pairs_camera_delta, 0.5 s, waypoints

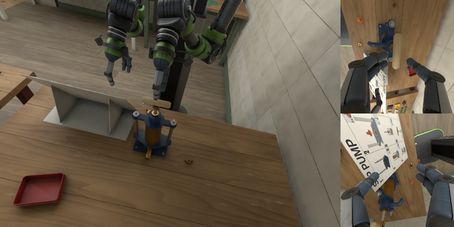R -204 -154 652, -14 60 79, 38 -70 60, 81, tips 0 -49 146, 12 48 147, -12 48 147. L -40 -74 534, -18 78 60, -14 58 -80, 40, tips 0 29 146, 12 -28 147, -12 -28 147. Base. Camera 742, 14 -60 -79

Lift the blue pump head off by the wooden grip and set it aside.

R: position x=+0 y=+1 z=+0 grip=+1 thumb thumb_x=+0 thumb_y=+0 thumb_z=+0 index index_x=+0 index_y=+0 index_z=+0 middle middle_x=+0 middle_y=+1 middle_z=+0 | L: position x=-7 y=+37 z=+28 rotation rx=+0.1 ry=-0.3 rz=-0.4 grip=+1 thumb thumb_x=+0 thumb_y=+0 thumb_z=+0 index index_x=+0 index_y=+0 index_z=+0 middle middle_x=+0 middle_y=+0 middle_z=+0 | base forward=+0 left=+0 turn_left=+0.0
